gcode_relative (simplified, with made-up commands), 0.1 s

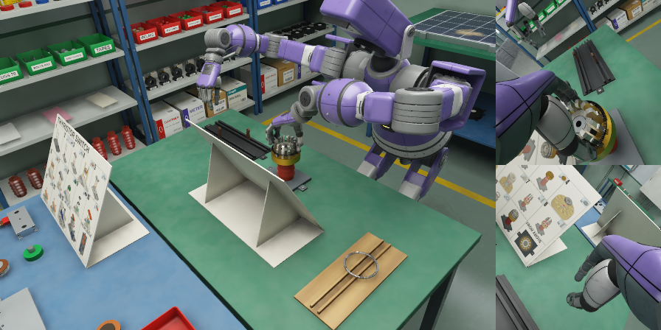R 435 -437 203, 0 0 -100, 91 42 0, 11, tips 15 29 124, 15 66 126, 7 44 74, -10 40 66. L 372 -139 140, 1 -2 -100, -13 99 -2, 74, tips 15 -2 124, 21 -90 125, 5 -92 124, -13 -92 121. Base. Camera 1094 594 794, -49 -65 -58, -76 64 -7

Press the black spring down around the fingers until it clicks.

T1 G91 G1 X0.0 Y0.0 Z0.0 A0.0 B0.0 C0.0 S10.5
T2 G91 G1 X-0.4 Y-0.9 Z5.1 A0.0 B0.0 C0.0 S57.2
T2 M100 (thumb) 0.0 1.1 -1.1
T2 M100 (ring) 0.0 2.0 0.0
